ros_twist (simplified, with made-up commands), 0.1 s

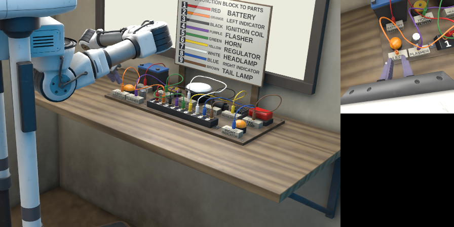R 640 441 92, 57 21 -79, 35 -94 0, 23. Base. Camera -218 -1372 727, 49 80 -36, 86 -51 5

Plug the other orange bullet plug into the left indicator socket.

twist: {linear: {x: -0.129, y: -0.054, z: 0.191}, angular: {x: -0.19, y: 0.49, z: 0.01}}
gripper: {position: 0.023}
cmd_vel: {linear: {x: 0.000, y: 0.000}, angular: {z: 0.00}}
